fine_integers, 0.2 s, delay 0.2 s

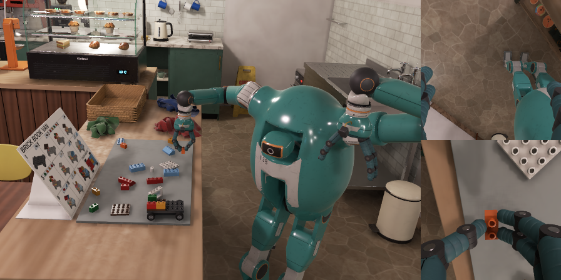R 134 -502 63, 1 0 -100, 70 -72 1, 10, tips 0 -13 145, 12 15 146, -12 14 146. L 285 319 340, 0 0 -100, 0 -100 0, 126, tips 0 75 145, 12 -74 147, -12 -74 147. Base. Camera 1262 703 807, -68 -62 -39, -69 72 5
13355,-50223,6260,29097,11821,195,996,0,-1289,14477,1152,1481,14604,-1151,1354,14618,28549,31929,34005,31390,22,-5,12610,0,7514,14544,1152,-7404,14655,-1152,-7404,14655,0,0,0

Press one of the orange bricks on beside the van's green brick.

23202,-45228,7651,26281,17334,132,0,0,458,13582,1151,90,14043,-1152,-81,13987,28592,31933,34011,31386,22,-8,12610,0,7514,14544,1151,-7404,14655,-1152,-7405,14655,0,0,0
